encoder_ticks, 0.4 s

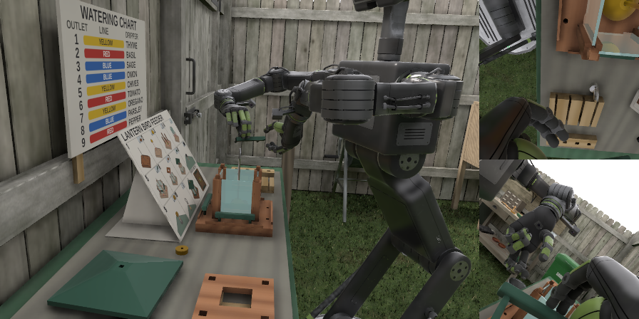R joints 86 74 -100 102 164 -62 -96, 380 -200 1031, -4 60 -80, -4 80 60, 9, tips 14 33 124, 24 57 125, 6 58 125, -10 43 56, -22 41 51. L joints 91 23 -95 129 68 -49 -128, 322 -121 1040, 32 -92 -23, 31 -13 94, 30, tips 15 -24 124, 24 -69 125, 6 -70 125, -10 -40 66, -21 -40 59. Torso joints 448. Base. Camera 722 936 1271, -27 -93 -26, -96 27 4
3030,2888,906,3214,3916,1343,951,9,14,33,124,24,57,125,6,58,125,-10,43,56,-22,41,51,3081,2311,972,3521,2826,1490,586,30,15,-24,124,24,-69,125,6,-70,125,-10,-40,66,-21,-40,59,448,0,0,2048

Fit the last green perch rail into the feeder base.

2996,2884,946,3211,3904,1335,960,0,17,52,117,22,48,122,6,50,122,-11,43,56,-21,41,52,3076,2282,927,3463,2795,1556,389,30,15,-24,124,24,-70,125,6,-70,125,-10,-40,66,-21,-40,60,450,0,0,2048
